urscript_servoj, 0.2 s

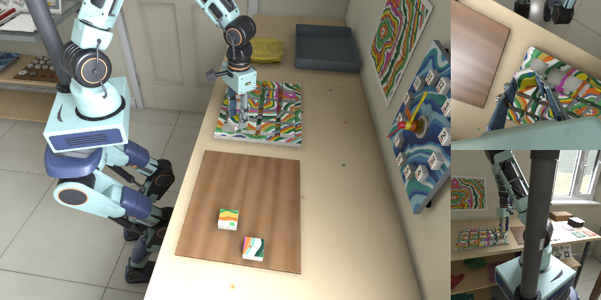R joints -32 31 -53 116 33 49 -60, 448 -81 82, 0 0 -100, -35 94 0, 47. Torso joints 298. Camera 270 -843 712, 13 70 -70, 98 -18 -1
servoj([-0.5623, 0.5484, -0.9237, 2.0220, 0.5785, 0.8546, -1.0431])
rq_move(169)
set_torso([0.298])

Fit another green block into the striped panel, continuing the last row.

servoj([-0.6298, 0.5196, -0.8041, 2.0060, 0.5067, 0.8312, -1.2460])
rq_move(183)
